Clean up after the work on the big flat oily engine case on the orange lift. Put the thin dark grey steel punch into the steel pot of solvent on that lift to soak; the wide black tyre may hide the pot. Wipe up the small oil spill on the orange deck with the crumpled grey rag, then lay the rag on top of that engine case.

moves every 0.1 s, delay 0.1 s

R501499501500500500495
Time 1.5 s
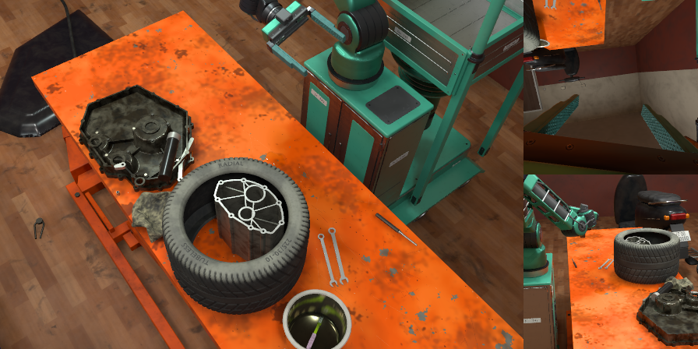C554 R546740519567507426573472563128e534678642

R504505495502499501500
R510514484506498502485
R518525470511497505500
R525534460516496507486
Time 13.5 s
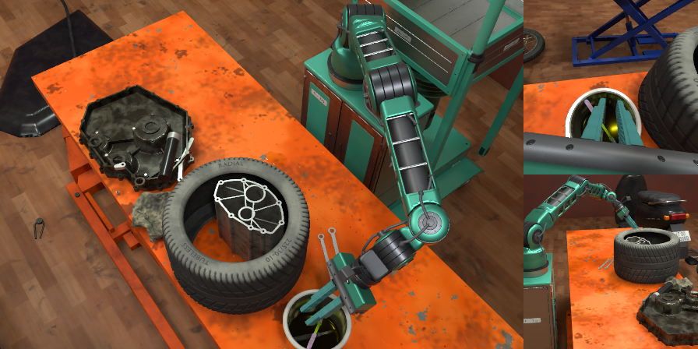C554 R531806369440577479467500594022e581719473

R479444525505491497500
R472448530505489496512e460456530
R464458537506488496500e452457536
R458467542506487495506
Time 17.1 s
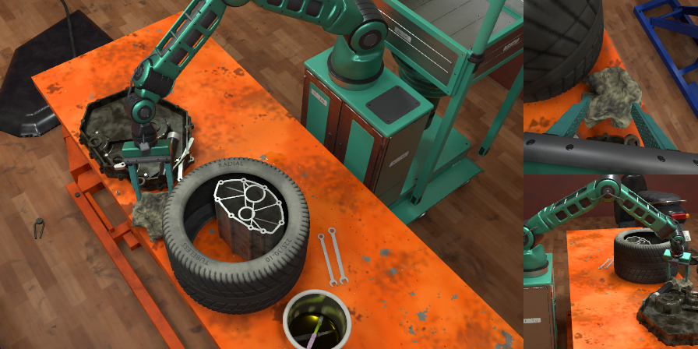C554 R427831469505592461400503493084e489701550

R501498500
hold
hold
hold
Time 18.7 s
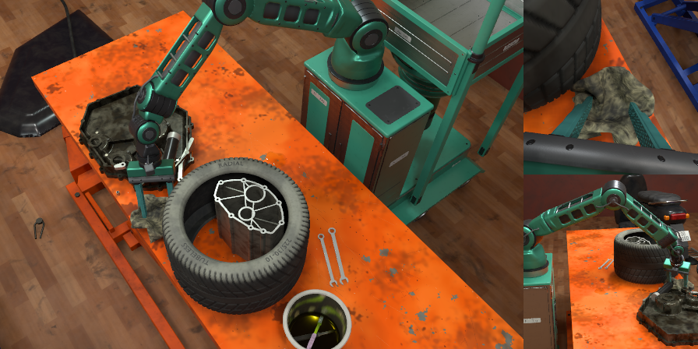C554 R429845463505592461400503494064e485711544

R501498500500500500490
R501499500500500501490
R501499500500500500490
hold
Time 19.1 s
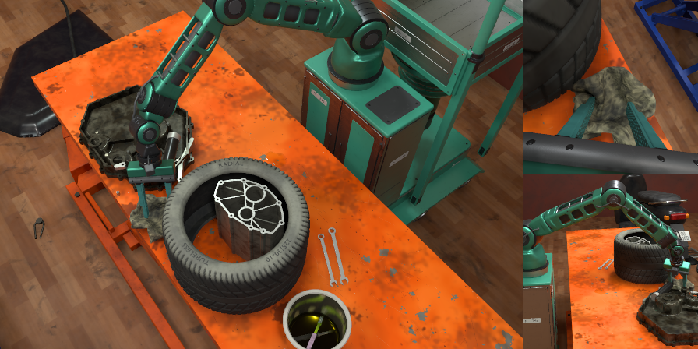C554 R429845463505592461400503494059e485710544

R500499501499500500460
R501498501499500501490
R501498501500500500460
R501498500500500500490
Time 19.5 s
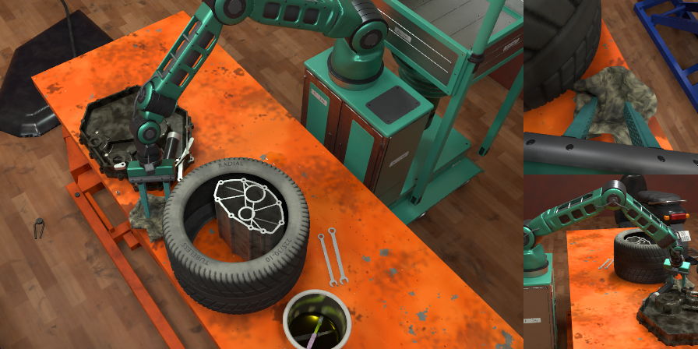C554 R429845463505592461400503494054e485710544

R501500501500500500460
R501499501500500500460
R501498501500500500460
R501498500500500500460
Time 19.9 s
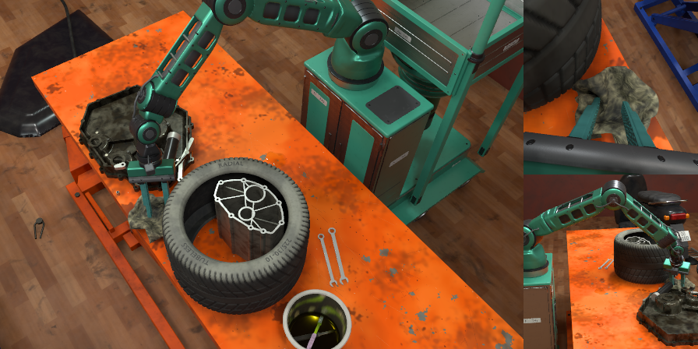C554 R429845463505592461400503494044e485710544

R501498500500500500464
hold
hold
hold
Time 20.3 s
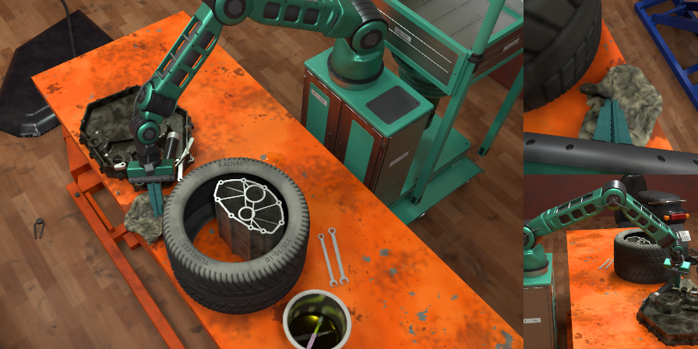C554 R429845463505592461400503494002e485710544

hold
hold
hold
R500484503
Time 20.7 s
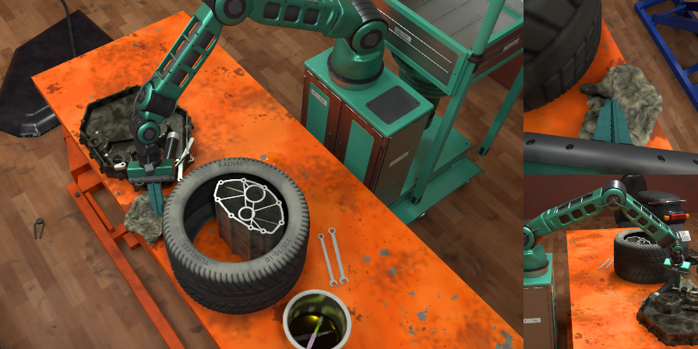C554 R429845463505592461400503494002e485711544

R500467506
R499452509
R501449511
R505445512
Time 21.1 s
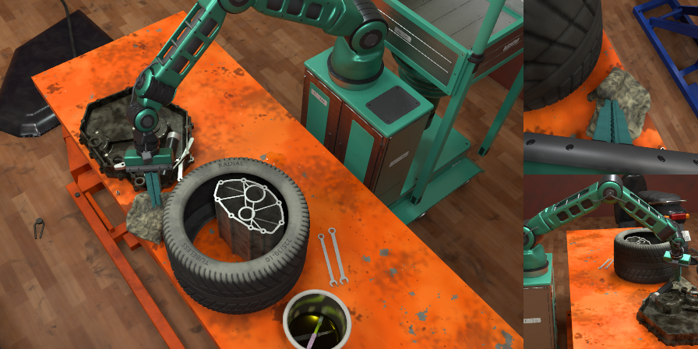C554 R428832465505592461400503494002e488703547

R514446513502500498500
R532455515505501496500e516477506
R548467517507501494500
R559478523509501493500
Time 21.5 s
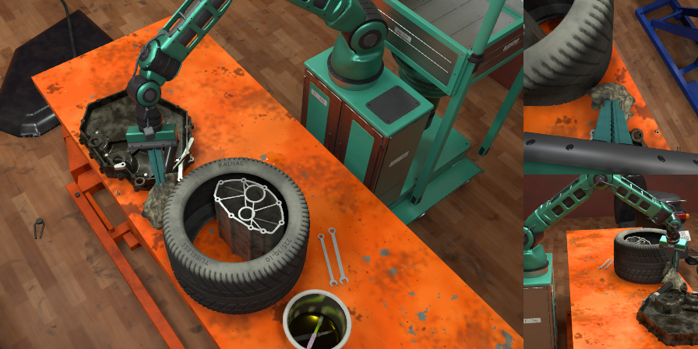C554 R437813471507593465400506496002e497689552

R561487530510501492500
R560493539510501492500
R556497546510502492500
R551500550510502492500
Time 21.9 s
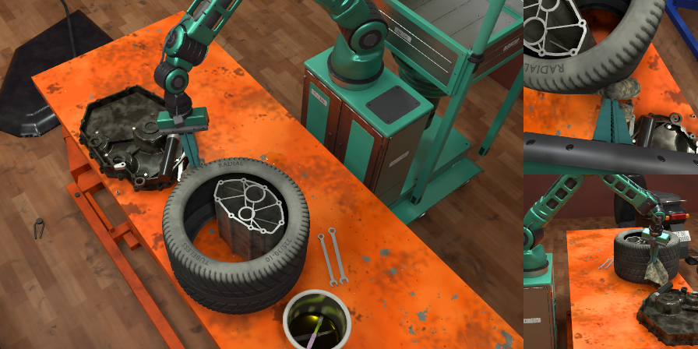C554 R458808481515596475401515498002e510675556

R549500553510502492500
R547501555510501492500
R545502555510501493500
R545506551510501493500e503497503
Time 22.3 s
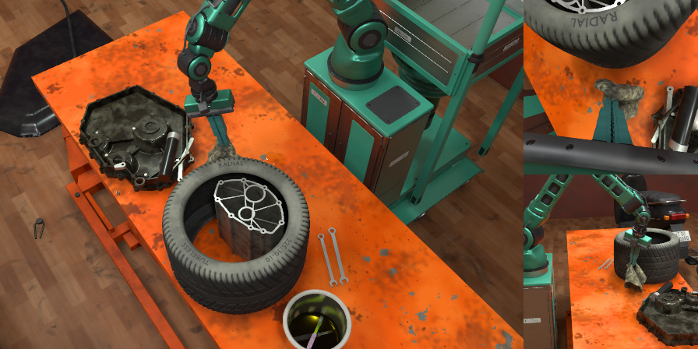C554 R480808504525596488403526504002e520666561

R546510545509501494500e499501501
R545519531507501495500
R541525516
R538531504502500498500
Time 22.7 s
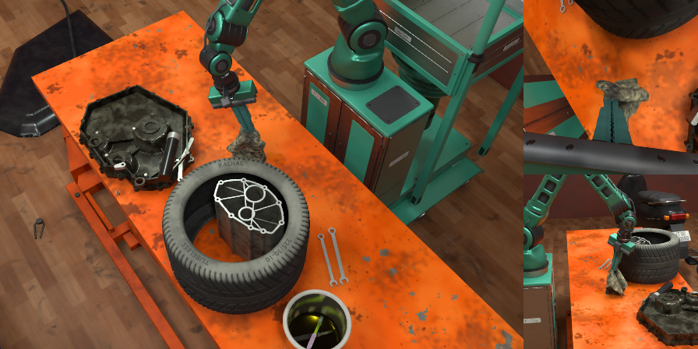C554 R499814520532595498406532509002e525662563

R533530497
R528528494
R525526494
R522524495
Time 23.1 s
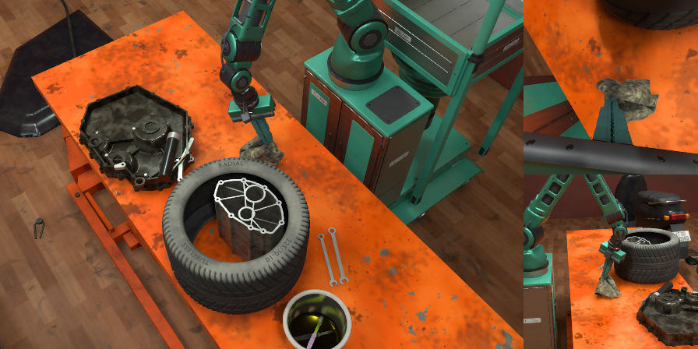C554 R511826518533594499406533509002e521666558

R521523496
R520521496
R518520496
R518520497
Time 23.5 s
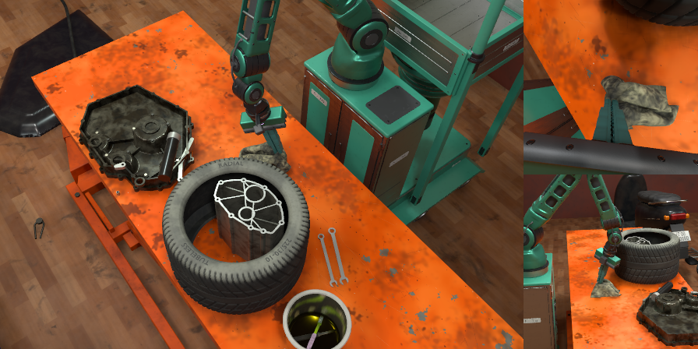C554 R520836516533594499406533509002e515671553

R516519497
R515517497
R513514497
R509508499
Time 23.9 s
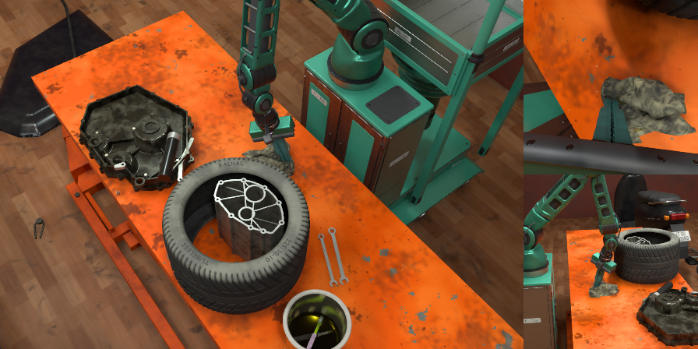C554 R526844515533594499406533509002e511677548

hold
hold
hold
hold
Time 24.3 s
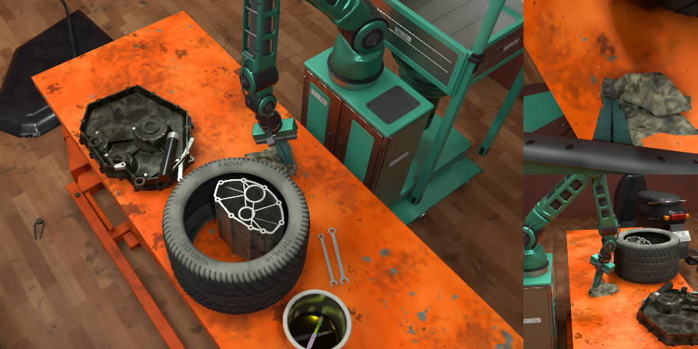C554 R527845514533594499406533509002e509679546

hold
hold
hold
R498487501
